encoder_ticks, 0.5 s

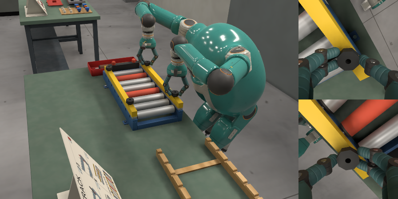R joints 110 87 -65 140 109 -90 115, 340 -212 117, -1 0 -100, 80 -59 -1, 28, tips 0 -24 145, 12 22 146, -12 19 146. L joints 108 71 -58 136 -74 96 -124, 344 149 118, 0 1 -100, -80 60 1, 28, tips 0 24 145, 12 -21 146, -12 -22 146. Torso joints 388. Base. Camera 926 1214 796, -34 -79 -51, -93 37 3
3305,3041,1312,3637,3288,1028,3361,28,0,-24,145,12,22,146,-12,19,146,3272,2851,1392,3599,1210,3139,631,28,0,24,145,12,-21,146,-12,-22,146,388,0,0,2048

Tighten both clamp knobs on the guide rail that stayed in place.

3351,3057,1350,3612,3360,984,3352,62,0,-42,145,12,37,146,-12,38,146,3317,2862,1432,3578,1284,3176,619,59,0,39,145,12,-38,146,-12,-38,146,388,0,0,2048
